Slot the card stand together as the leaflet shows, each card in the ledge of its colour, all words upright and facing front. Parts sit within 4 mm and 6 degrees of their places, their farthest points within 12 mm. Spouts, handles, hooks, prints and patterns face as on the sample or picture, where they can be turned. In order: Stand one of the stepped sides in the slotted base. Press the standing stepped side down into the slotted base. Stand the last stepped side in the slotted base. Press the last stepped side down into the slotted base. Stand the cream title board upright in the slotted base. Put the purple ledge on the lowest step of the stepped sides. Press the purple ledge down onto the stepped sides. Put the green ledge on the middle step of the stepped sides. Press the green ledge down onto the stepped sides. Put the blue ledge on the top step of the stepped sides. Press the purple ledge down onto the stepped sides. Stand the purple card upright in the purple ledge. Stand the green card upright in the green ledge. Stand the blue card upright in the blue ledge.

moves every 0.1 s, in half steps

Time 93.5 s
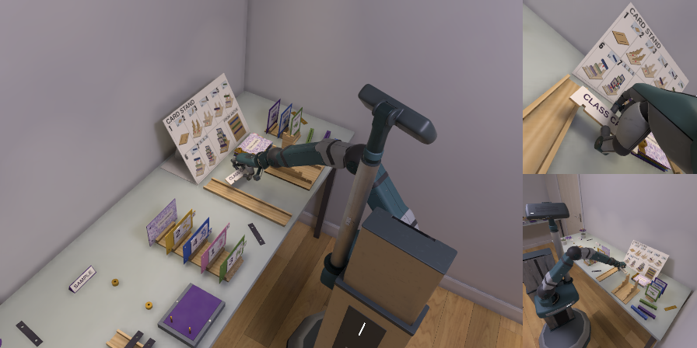C544 R493811569483597515427477564017t518524607i517568608m506545563e583721496

R500488500e500488500
R500476500e500476500
R500464500e500464500
R500456500e502458500
R500446500e502452498
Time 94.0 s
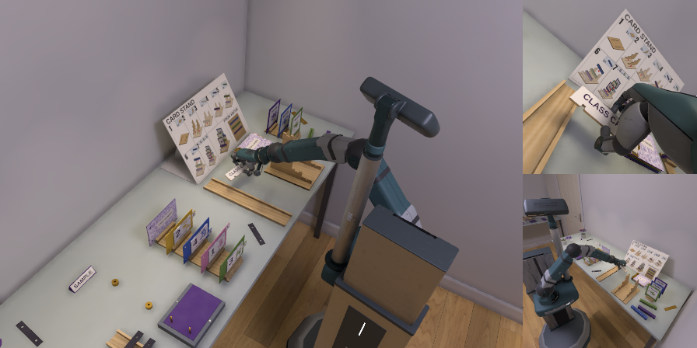C544 R493805570483597515427477564017t518524607i517568608m506545563e583714496

R500446500e502452498
R500452500e502454498
R500456500e500456500
R500456500e500456500
R502456498e500456500
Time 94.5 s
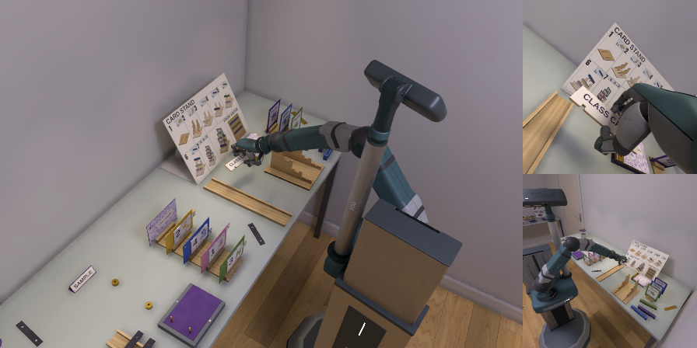C544 R493791570483597515427477564017t518524607i517568608m506545563e583703495

R502454500e502456498
R500456500e500458500
R500458500e500458500
R500460498e500458500
R500460500e500458500
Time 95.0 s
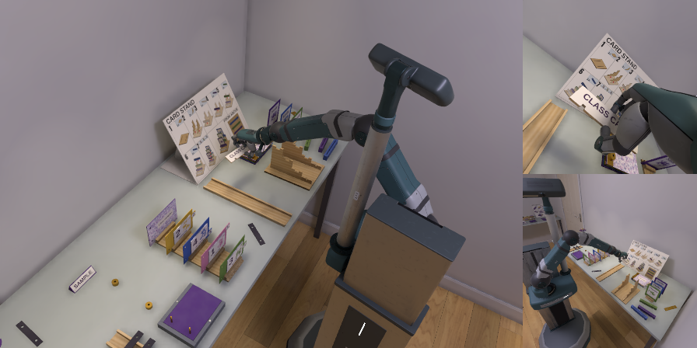C544 R493780570483597515427477564017t518524607i517568608m506545563e583692495

R500458500e500458500
R500458500e500458500
R500456500e500456500
R500454500e500454500
R500454500e500454500
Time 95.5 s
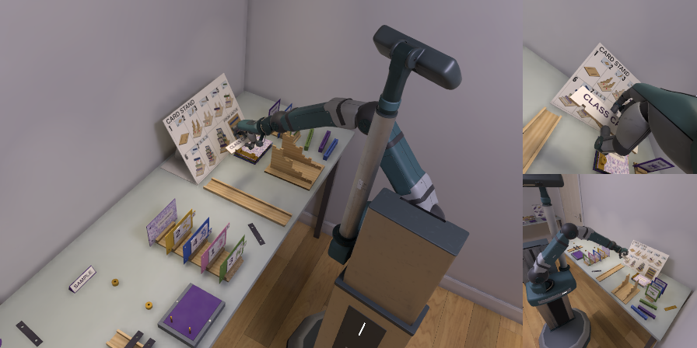C544 R493770570483597515427477564017t518524607i517568608m506545563e583681495

R500456498e500454500
R500460498e500456500
R500468500e497460504
R502480500e497474504
hold
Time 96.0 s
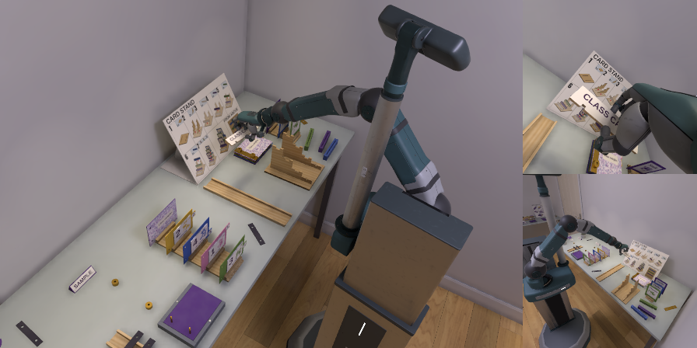C544 R493760570483597515427477564017t518524607i517568608m506545563e583670496

hold
hold
hold
hold
B501500500
B506500504
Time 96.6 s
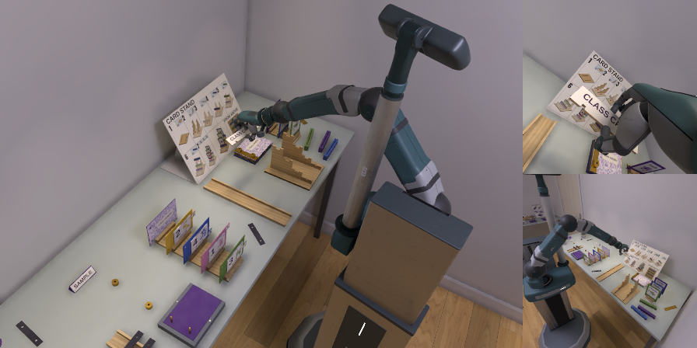C544 R493760570483597515427477564017t518524607i517568608m506545563e583670496

R500498500 B516500511
B528501520
B539501528
R500500500 B549501533
B557502538
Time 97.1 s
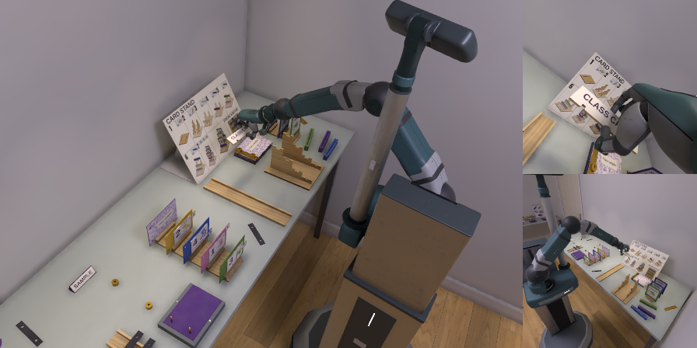C544 R494760571482597514423477560017t518524607i517568608m506545563e589670505

B563503544
B567503548
B570503547
B572503548
B570503548
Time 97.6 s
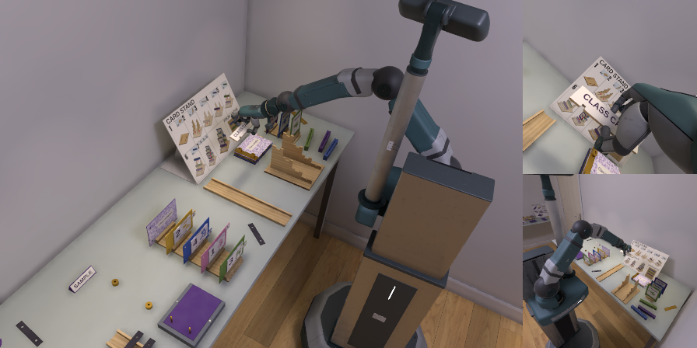C544 R494760577480597511414477546017t518524607i517568608m506545563e598670527

B567503546
Rt499506497 B561503542
B554502537
B546502531
B537501524
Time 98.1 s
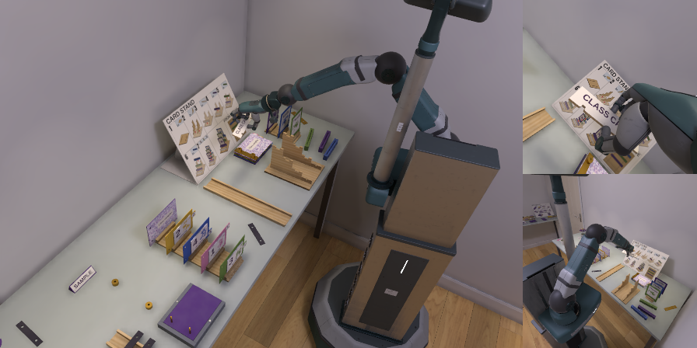C544 R493760583479597507408477532017t517524607i517568608m506545563e604670548

B526501517
R502498500 B513501508
hold
hold
hold
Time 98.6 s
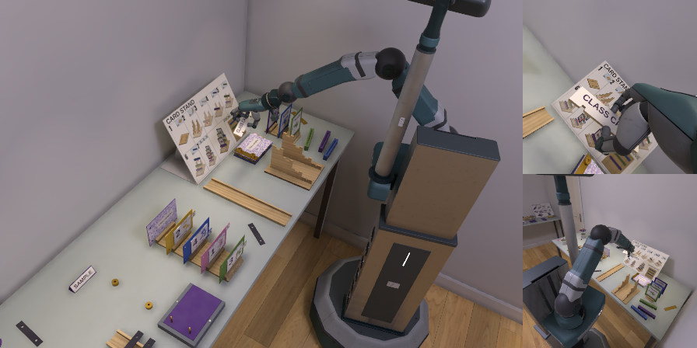C544 R493760584478597507407477529017t517524607i517568608m506545563e605670553

hold
hold
hold
R536512513503504509500 B500500500
R572524527507508518500
